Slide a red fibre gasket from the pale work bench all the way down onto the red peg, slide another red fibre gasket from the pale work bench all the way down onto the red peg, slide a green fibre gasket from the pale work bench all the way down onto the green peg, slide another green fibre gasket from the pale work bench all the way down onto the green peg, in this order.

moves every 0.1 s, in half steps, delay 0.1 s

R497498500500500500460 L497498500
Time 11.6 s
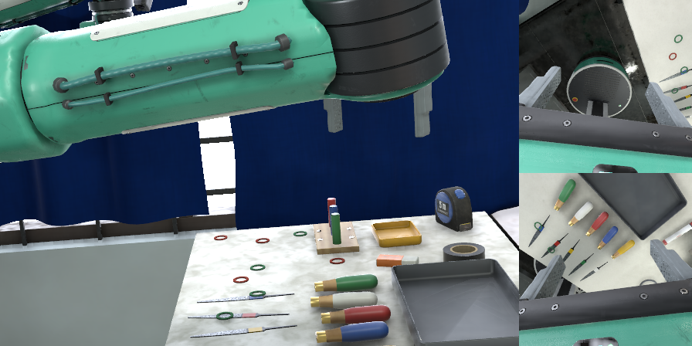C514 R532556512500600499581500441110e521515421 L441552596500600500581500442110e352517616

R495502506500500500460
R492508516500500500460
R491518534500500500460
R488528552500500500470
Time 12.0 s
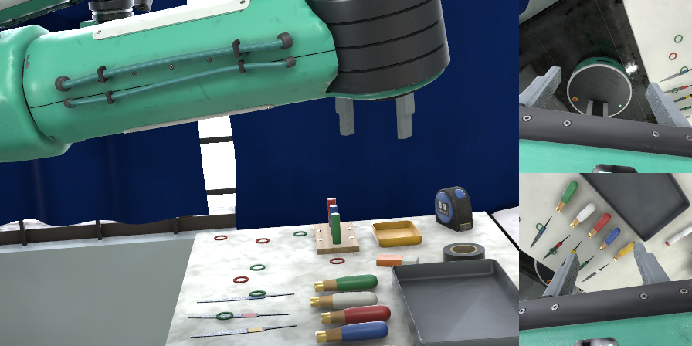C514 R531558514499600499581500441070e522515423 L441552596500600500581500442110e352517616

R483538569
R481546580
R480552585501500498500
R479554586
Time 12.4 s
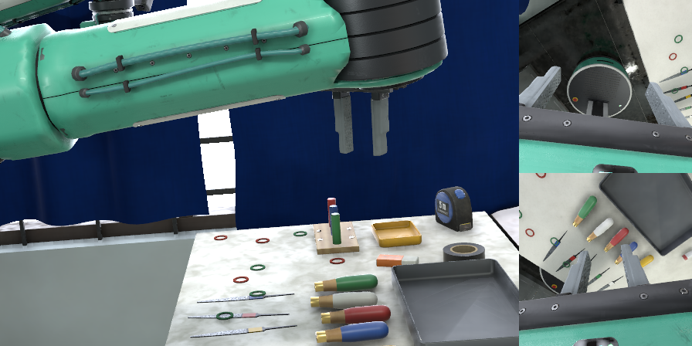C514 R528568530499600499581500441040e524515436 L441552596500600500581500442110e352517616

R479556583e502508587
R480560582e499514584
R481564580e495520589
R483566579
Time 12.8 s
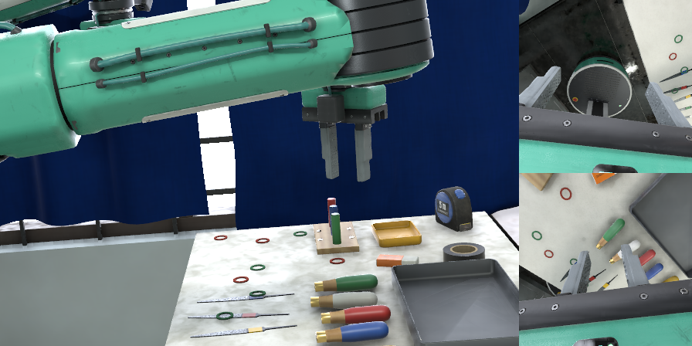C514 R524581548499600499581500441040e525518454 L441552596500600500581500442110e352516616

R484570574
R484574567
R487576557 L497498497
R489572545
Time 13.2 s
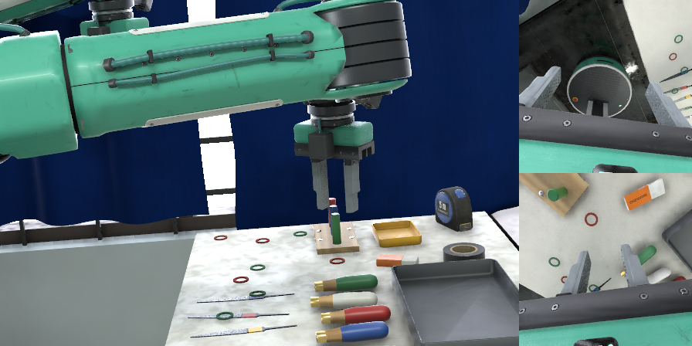C514 R521597564499600499581500441040e522524471 L440552596500600500581500442110e352516616

R492564529
R495552516
R497538507503500500500
R497526503
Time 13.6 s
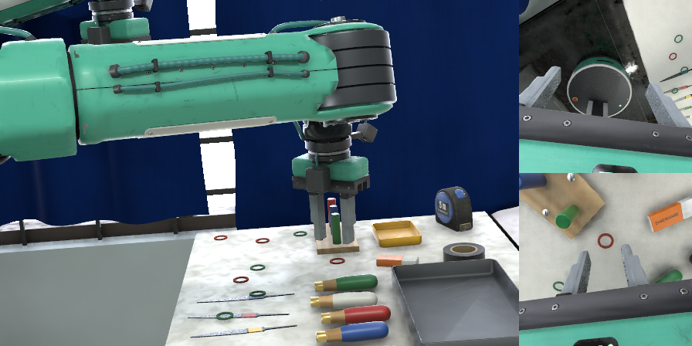C514 R520611570500600499581500441040e520531480 L440552596500600500581500442110e352516616

R499512502501500498500
R498502499
hold
hold
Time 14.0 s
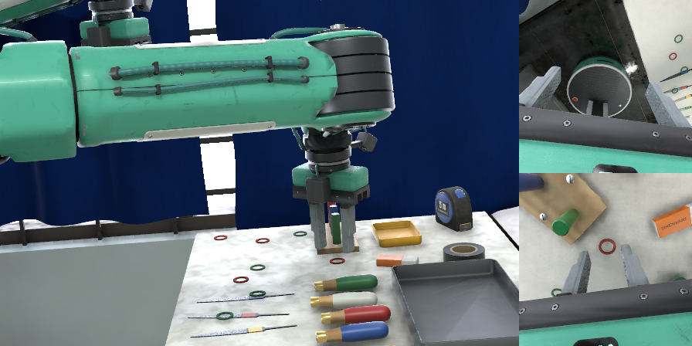C514 R520614570500600500581500441040e519533481 L440552596500600500581500442110e352516616

R498498499
hold
hold
R496496499
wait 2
R498498499
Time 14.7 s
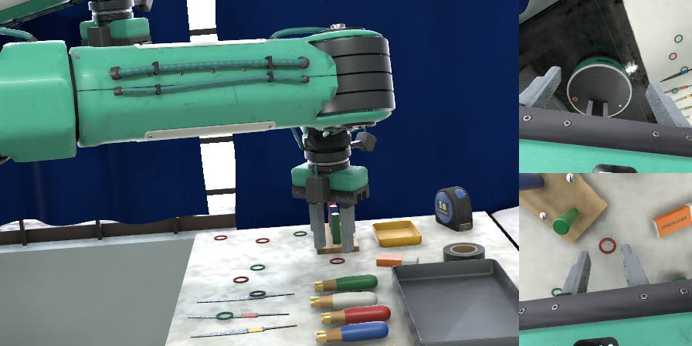C514 R520613570500600500581500441040e519533481 L440552596500600500581500442110e352517616

R500504497
R503510497
R503514497
R501516498
R498514499
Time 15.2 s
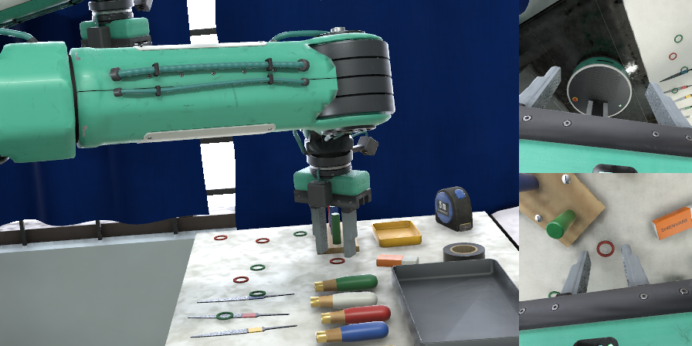C514 R520616570500600500581500441040e519534480 L440552596500600500581500442110e352517616

R498508499
R498504499
R498504499
Re497498510
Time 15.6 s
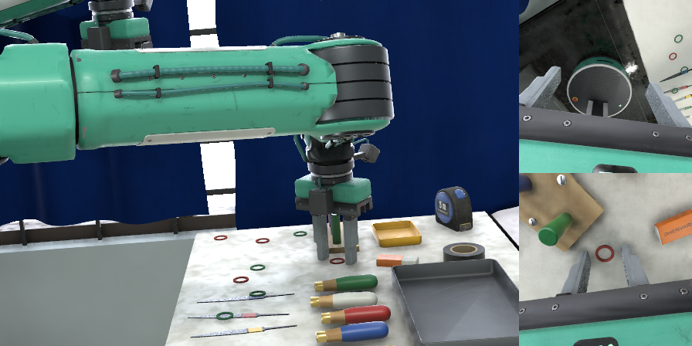C514 R521618570500600500581500441040e519536481 L440552596500600500581500442110e352516616

hold
R498500499500500500480
hold
hold
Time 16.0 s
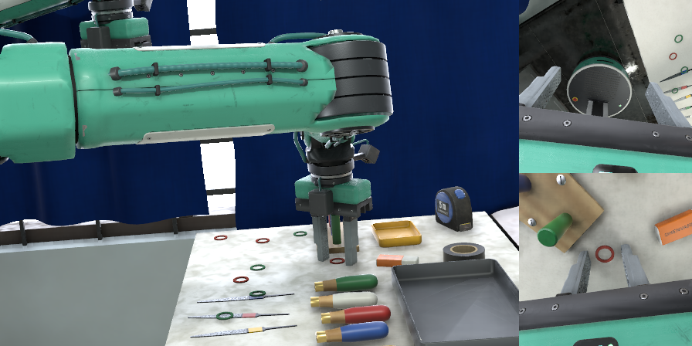C514 R521619570500600500581500441040e519535481 L440552596500600500581500442110e352517616

R496500499
hold
hold
R497490500
R497474500
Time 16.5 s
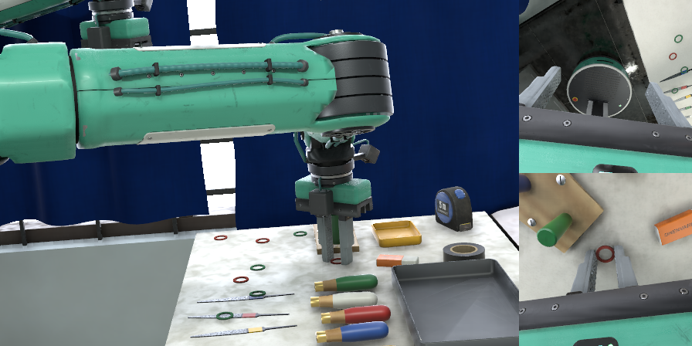C514 R521619570500600500581500441023e519535481 L440552596500600500581500442110e352517616

R499452502501500498500
R498436506
R498424522
R498422537501500498500
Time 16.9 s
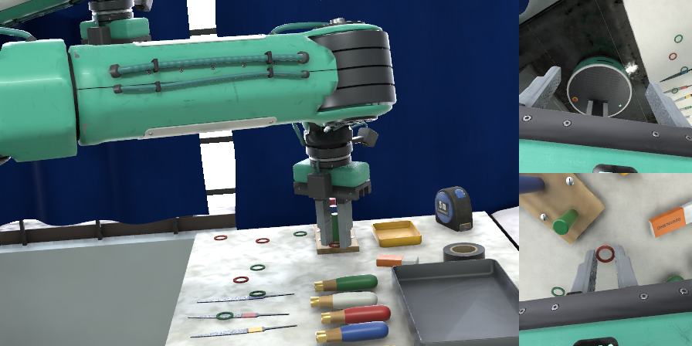C514 R521610571501600500581500441023e519531480 L440552596500600500581500442110e352517616

R498440560
R500464580
R499482590501500498500
R500494592
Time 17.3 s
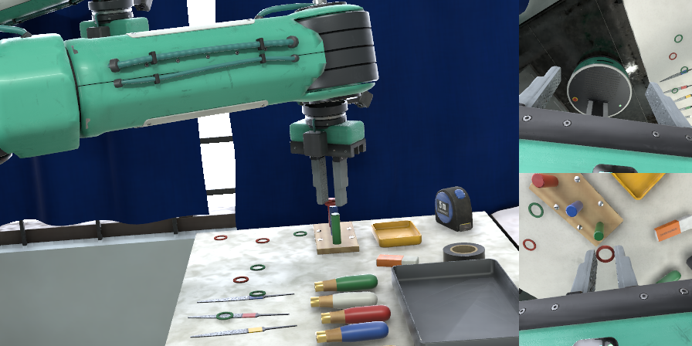C514 R521597583501600501581500441023e515527491 L440552596500600500581500442110e352517616

R499498584504500498500
R499500571
R500508554
R499516536
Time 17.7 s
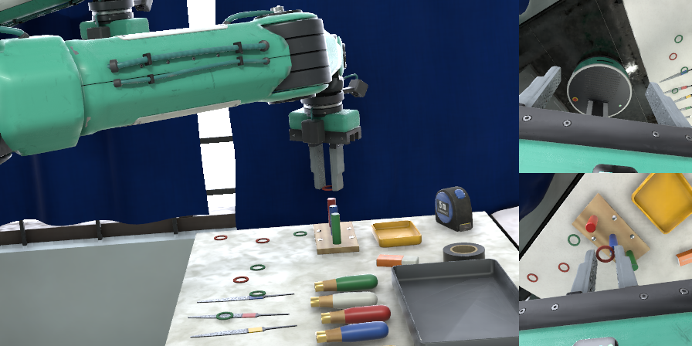C514 R521597602501600502581500441023e503529510 L440552596500600500581500442110e352517616

R500518518503500497500
R501516506
R498508499
hold
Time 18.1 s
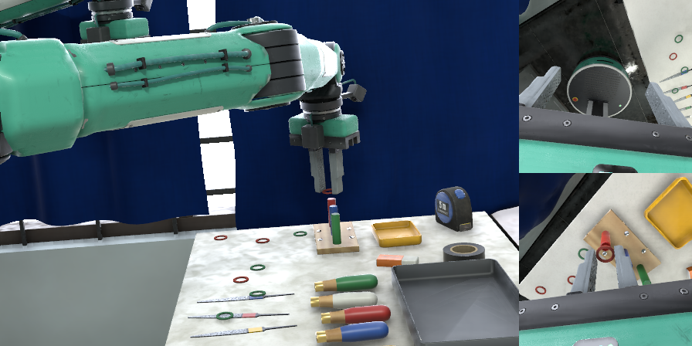C514 R522601608502600503581500441023e497532516 L440552596500600500581500442110e352517616

hold
hold
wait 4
R501498498
R504500498
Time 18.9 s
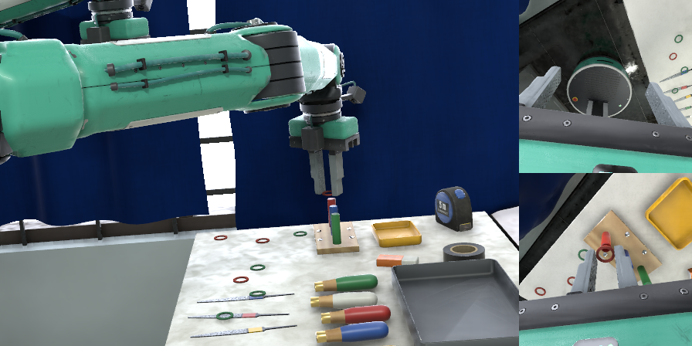C514 R522601608502600503581500441023e497533516 L440552596500600500581500442110e352517616

R501504498
R498506499
R498508499
R498510496
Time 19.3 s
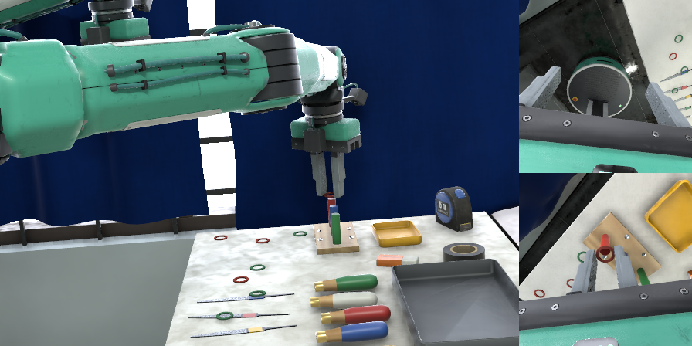C514 R522602608502600503581500441023e496533517 L440552596500600500581500442110e352517616

R498516496
R499520494
R498524496
R500528497
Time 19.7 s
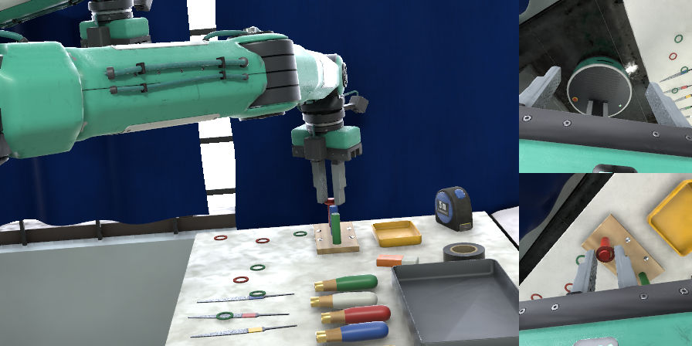C514 R522606608502600503581500441023e495535518 L440552596500600500581500442110e352517616

R498530499
R497530497
R495524496
R498516496
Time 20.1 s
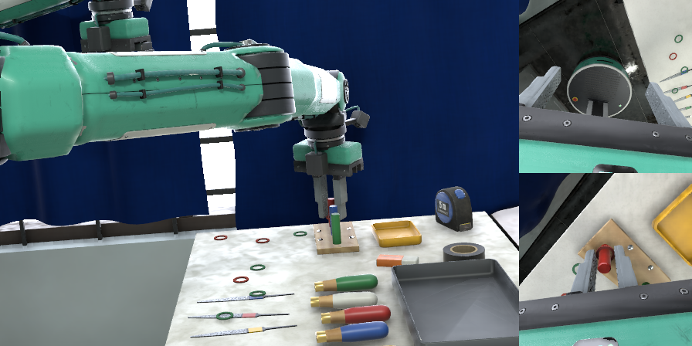C514 R522613608502600503581500441023e493539519 L440552596500600500581500442110e352517616

R498508496
R498504496
hold
hold
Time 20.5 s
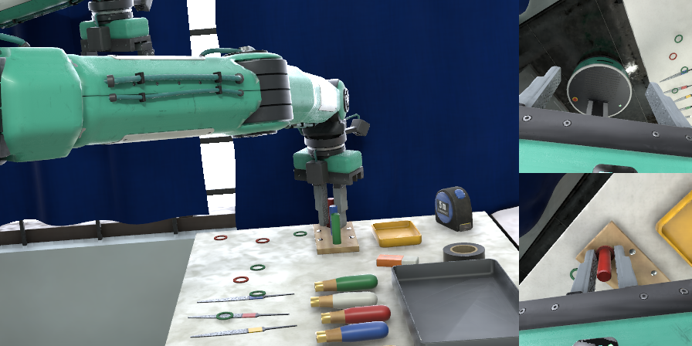C514 R523616608502600503581500441023e493541519 L440552596500600500581500442110e352517616

hold
R498496496500500500510
R498496496500500500507
hold
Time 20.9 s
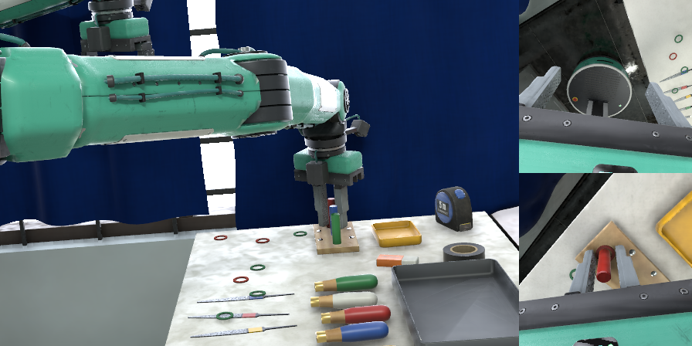C514 R523616608502600503581500441034e493541519 L440552596500600500581500442110e352517616

hold
hold
hold
R497484497
R497468497
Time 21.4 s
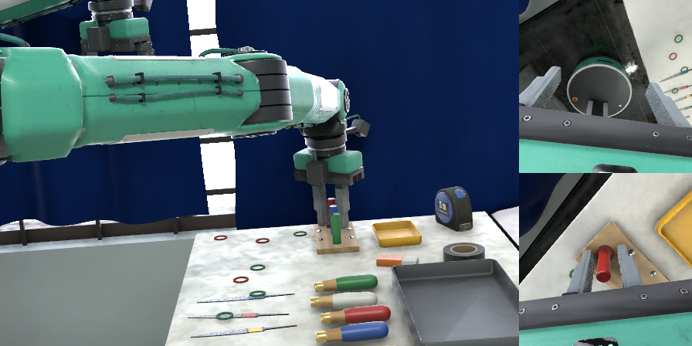C514 R523616608502600503581500441030e493541519 L440552596500600500581500442110e352517616

R498446496
R497432495500500500510
R491430495500502500500
R482440493499506502500
